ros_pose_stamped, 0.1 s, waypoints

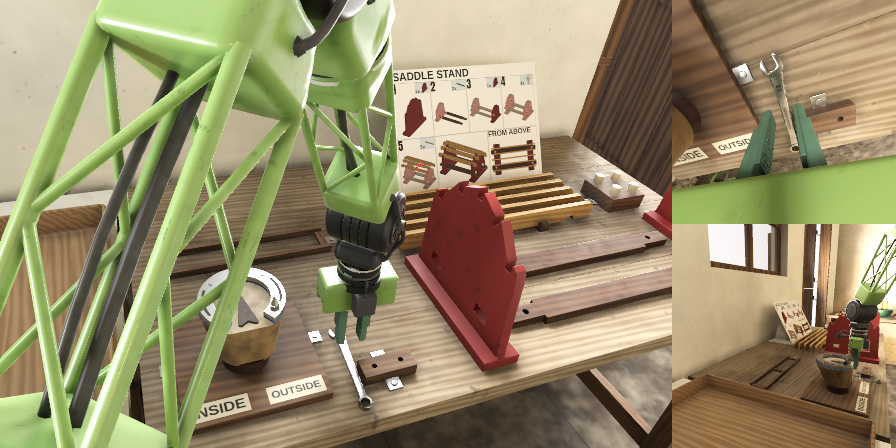R 773 -71 41, 0 1 -100, 56 -83 -1, 24. Base. Camera 173 -189 692, 79 21 -57, 30 -95 7
pose: {position: {x: 0.7727, y: -0.0712, z: 0.0414}, orientation: {x: -0.956, y: -0.293, z: 0.000, w: 0.004}}
gripper: {position: 0.0243}
base: {forward: 0.0000, left: 0.0000, turn_left: 0.000}

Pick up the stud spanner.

pose: {position: {x: 0.7739, y: -0.0720, z: 0.0286}, orientation: {x: -0.956, y: -0.293, z: -0.002, w: 0.002}}
base: {forward: 0.0002, left: 0.0000, turn_left: 0.000}
